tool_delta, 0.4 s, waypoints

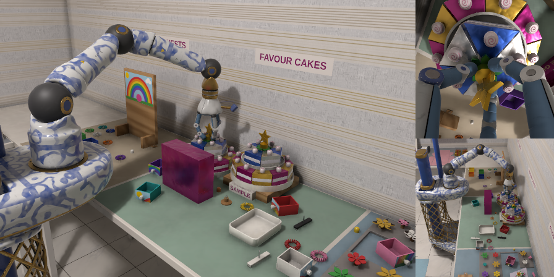R 15 486 1291, 0 100 0, -63 0 -77, 24, tips 0 -20 145, 20 2 145, -10 18 145. Base. Camera 1391, 1 36 93, 100 -2 0

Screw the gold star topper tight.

R499500500500500500515t500493501i507509500m488500501 B500500500
